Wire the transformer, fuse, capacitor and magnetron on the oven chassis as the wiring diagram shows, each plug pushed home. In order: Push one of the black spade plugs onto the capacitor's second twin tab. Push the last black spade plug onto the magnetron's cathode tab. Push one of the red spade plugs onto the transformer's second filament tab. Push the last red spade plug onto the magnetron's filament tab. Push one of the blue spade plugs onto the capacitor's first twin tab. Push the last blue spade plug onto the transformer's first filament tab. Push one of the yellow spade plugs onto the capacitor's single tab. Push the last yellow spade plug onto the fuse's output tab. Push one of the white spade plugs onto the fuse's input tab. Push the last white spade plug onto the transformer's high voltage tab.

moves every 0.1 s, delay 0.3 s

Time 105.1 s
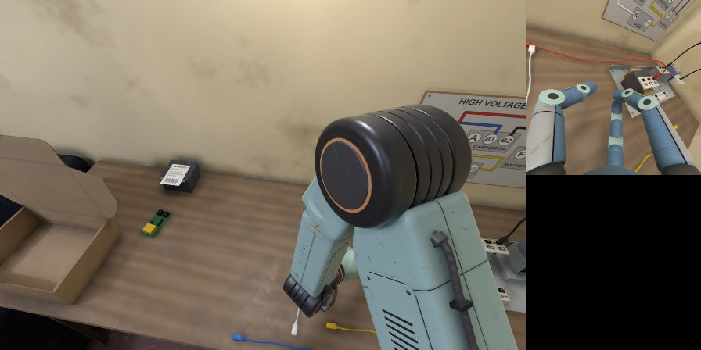C545 R567653331571539559565496425026t500464646i507504647m487514653e529541290 E503544

E398504
E389504
E400504
E429502
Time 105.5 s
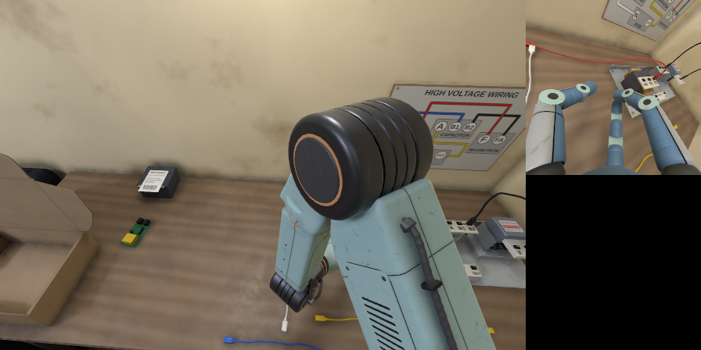C545 R544653342557539572579496439026t500464646i507504647m487514653e515541295 E491544

hold
hold
hold
hold
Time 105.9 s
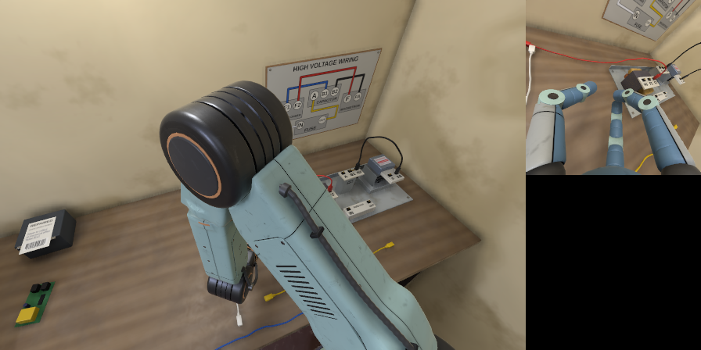C546 R496652350525539589597496475026t500464646i507504647m487514653e487541295 E468545

hold
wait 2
R498501502497497497500
R496502504495494494500
R495502505493492491500
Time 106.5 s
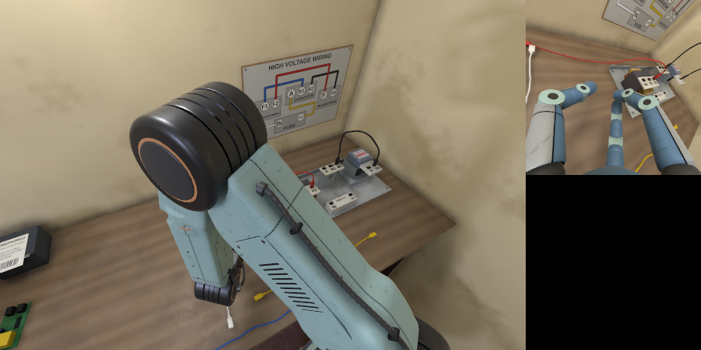C546 R492652350522539589598496478026t500464646i507504647m487514653e485541295 E467545

R494501505491490489500
R494501505491488489500
R495502505491488489500
R495502505492487489500
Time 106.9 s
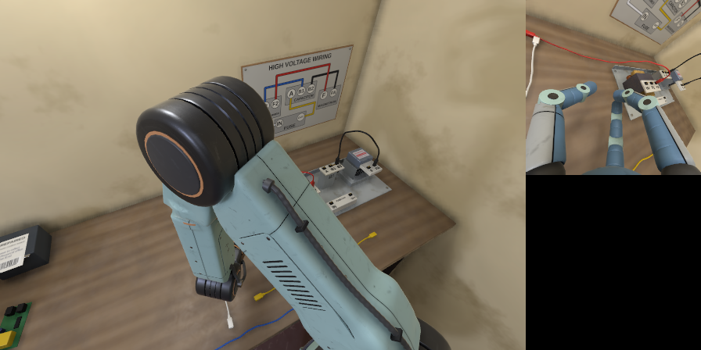C546 R490653352518545588598484489026t500464646i507504647m487514653e489538296 E467545

R495501505493487489500
R495501505493487489500
R495502506493487489500
R495502505494487489500
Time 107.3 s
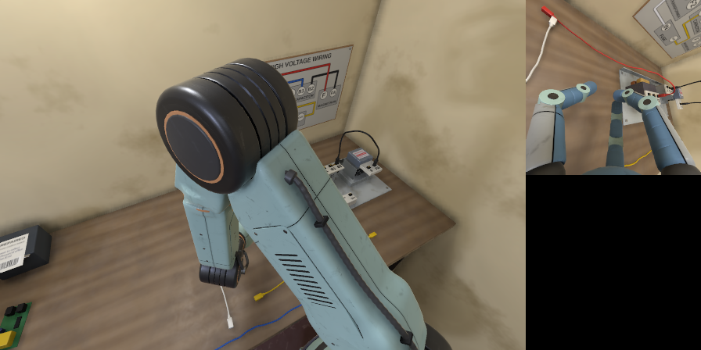C546 R487654354510553584594467510026t500464646i507504647m487514653e494535296 E467545

R495502505494486489500
R495502505494485489500
R495502505495486489500
R495502505496486489500
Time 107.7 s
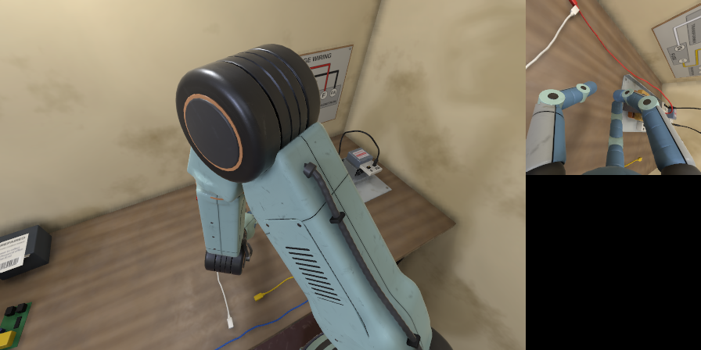C546 R485655355504559580585455529026t500464646i507504647m487514653e497533297 E467545

R495502505496485489500
R495501505496485489500
R496501505496485490500
R496502504496485490500
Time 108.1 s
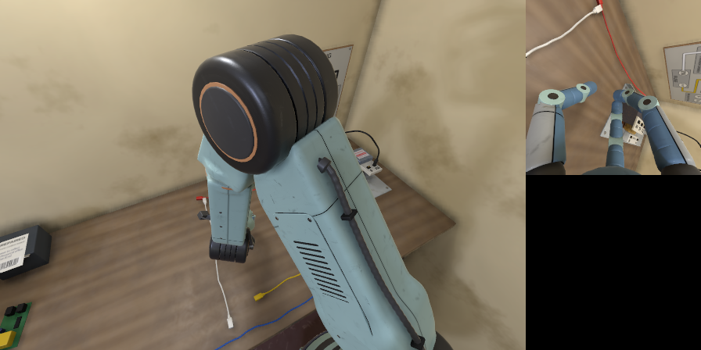C546 R482656358497566575565444552026t500464646i507504647m487514653e502531298 E467545

R495502504497485490500
R495502505498485490500
R495502505498484490500
R496502505498484490500
